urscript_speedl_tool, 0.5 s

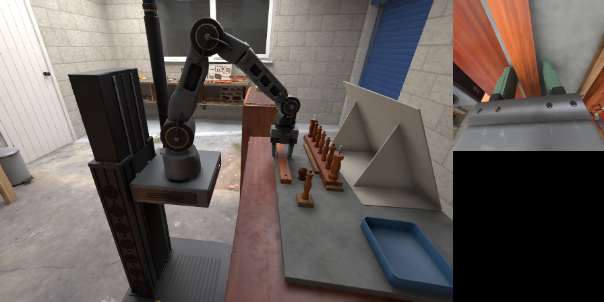R 214 365 724, 1 100 0, 99 -1 -16, 50. Base. Camera 398, 0 44 90, 100 0 0

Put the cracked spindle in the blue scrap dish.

speedl(in_tool([-0.004, 0.001, -0.118, -0.04, 0.08, 0.14]), a=5)
rq_move(120)
set_base([0.000, 0.000, 0.000])
